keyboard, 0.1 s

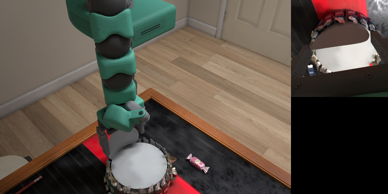R -63 571 503, 1 100 1, 76 -1 65, 104. Camera 1432, -1 65 76, 100 1 0

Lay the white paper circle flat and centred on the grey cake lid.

> r3 s1
